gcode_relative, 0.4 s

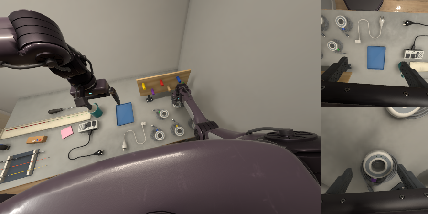R 568 -264 860, 6 -6 -100, 65 76 0, 93. L 408 175 1243, 0 0 -100, 0 100 0, 110. Camera 121 -13 1639, 49 -10 -87, -21 -98 0

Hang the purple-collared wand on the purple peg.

T1 G91 G1 X9.7 Y1.0 Z-39.8 A0.0 B0.1 C0.3 S93.0
T2 G91 G1 X0.5 Y0.1 Z-0.1
